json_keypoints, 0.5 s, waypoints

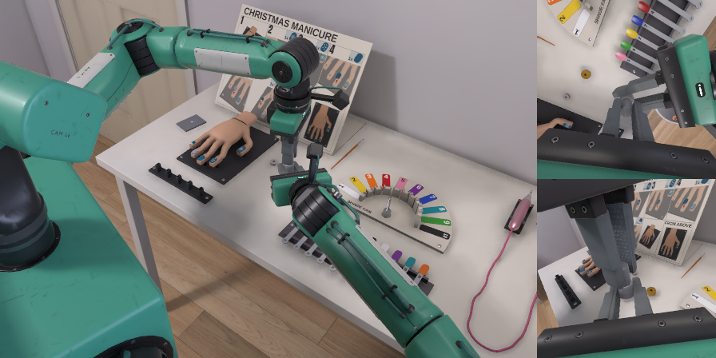R 555 126 148, 39 87 -30, 91 -41 0, 19. L 554 122 188, 0 0 -100, -85 -52 0, 16. Base. Camera 63 -448 793, 45 59 -67, 79 -61 0
{"right": {"points": [508.0, 21.5, 184.8, 537.7, 133.6, 148.3, 573.0, 117.5, 148.3]}, "left": {"points": [554.5, 121.4, 307.7, 538.6, 112.4, 187.7, 569.5, 131.4, 187.7]}, "base": [0.0, 0.0, 0.000]}

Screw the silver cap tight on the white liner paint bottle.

{"right": {"points": [508.1, 21.6, 184.5, 540.1, 132.8, 148.1, 570.9, 118.7, 148.3]}, "left": {"points": [554.3, 121.8, 306.9, 540.2, 129.3, 187.0, 567.3, 114.9, 186.8]}, "base": [-0.1, 0.0, 0.000]}
